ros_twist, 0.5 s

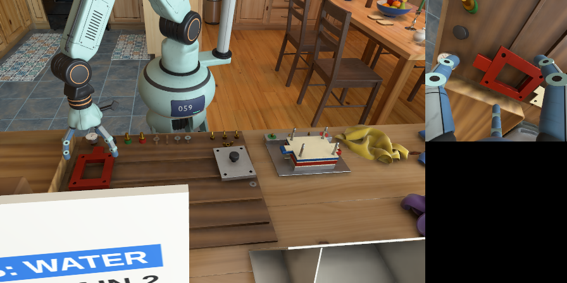R 272 -379 83, 1 1 -100, 96 -26 0, 140, tips 0 -78 146, 68 39 146, -67 39 146. Base. Camera 1040 -329 681, -70 32 -63, 38 92 5

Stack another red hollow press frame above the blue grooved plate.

twist: {linear: {x: -0.002, y: -0.002, z: -0.048}, angular: {x: 0.00, y: 0.00, z: 0.00}}
gripper: {position: 0.141}
thumb: {thumb_x: 0.000, thumb_y: 0.000, thumb_z: 0.000}
index: {index_x: 0.000, index_y: 0.000, index_z: 0.000}
middle: {middle_x: 0.000, middle_y: 0.000, middle_z: 0.000}
cmd_vel: {linear: {x: 0.000, y: 0.000}, angular: {z: 0.000}}
